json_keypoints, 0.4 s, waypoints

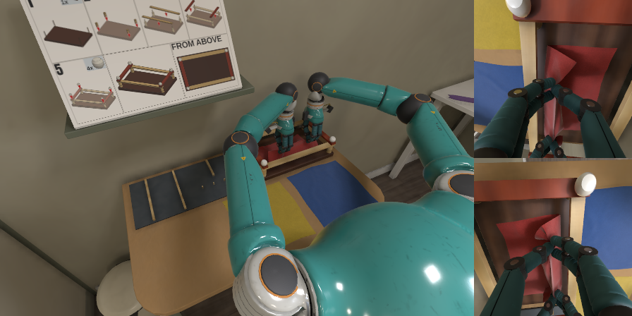R 577 -213 94, -7 -1 -100, -100 -5 7, 0, tips 0 -7 146, 12 4 148, -12 4 148. L 570 -81 89, -6 -1 -100, 100 5 -6, 0, tips 0 6 146, 12 -4 148, -12 -4 147. Base. Camera -29 322 719, 68 -24 -69, -36 -93 -3
{"right": {"points": [585.6, -211.0, 213.9, 587.2, -212.3, 93.5, 567.3, -213.3, 94.9], "thumb": [0.0, -7.4, 146.3], "index": [11.5, 4.3, 147.8], "middle": [-11.5, 3.8, 147.6]}, "left": {"points": [576.9, -79.8, 208.4, 579.7, -80.5, 88.0, 559.8, -81.6, 89.2], "thumb": [0.0, 6.0, 146.1], "index": [11.5, -4.2, 147.6], "middle": [-11.5, -4.2, 147.4]}, "base": [0.0, 0.0, 0.000]}

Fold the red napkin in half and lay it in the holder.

{"right": {"points": [587.4, -210.6, 208.6, 599.7, -211.6, 88.8, 579.8, -212.6, 88.5], "thumb": [0.0, 8.0, 138.7], "index": [11.5, -9.1, 141.1], "middle": [-11.5, -9.1, 141.1]}, "left": {"points": [579.5, -79.0, 203.6, 591.9, -79.6, 83.8, 571.9, -80.6, 83.5], "thumb": [0.0, -9.1, 138.7], "index": [11.5, 9.1, 141.2], "middle": [-11.5, 7.7, 141.9]}, "base": [-0.1, 0.0, 0.000]}
